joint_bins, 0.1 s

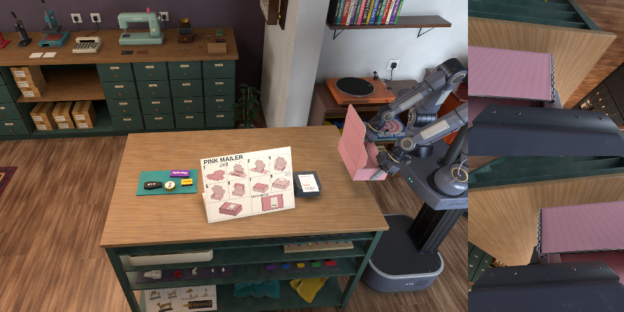R joints -78 40 -67 126 34 15 -13, 437 -108 149, 49 0 -87, 0 100 0, 9. L joints -62 26 -46 127 139 -15 -125, 436 122 149, 50 1 -87, -1 100 0, 9. Torso joints 559. Base. Camera 1179 1185 1249, -7 -75 -66, -100 8 1

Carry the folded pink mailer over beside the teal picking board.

128 129 128 128 128 128 128 18 129 128 128 128 128 128 128 19 128 122 152 128
